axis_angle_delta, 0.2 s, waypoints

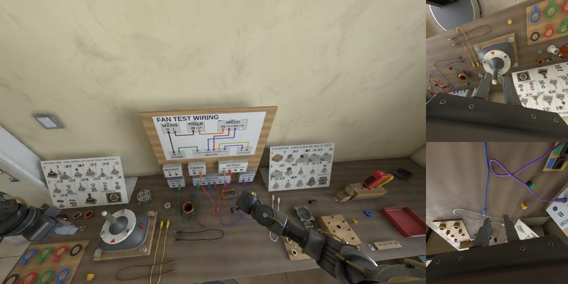R 437 -256 109, 20 -44 -88, 95 32 6, 28. L 326 449 352, 17 -10 -98, 47 88 0, 28. Base. Camera 133 -6 865, 74 -6 -67, -7 -100 0

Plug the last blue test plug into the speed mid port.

right position: -1.2 -3.4 -1.7; rotation: -0.23 0.11 -0.97 12.7; gripper: 2.7
left position: 0.0 0.0 0.0; rotation: -0.18 -0.48 0.86 0.2
base: 0.0 0.0 0.0
